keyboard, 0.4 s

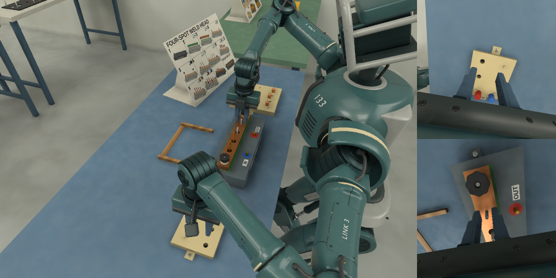R 119 642 808, 0 100 0, 94 -1 -35, 20. L -24 615 352, 0 100 -1, -94 0 34, 35. Base. Camera 736, 0 68 74, 100 1 0

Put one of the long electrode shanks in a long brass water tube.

R> r20 w7 z16
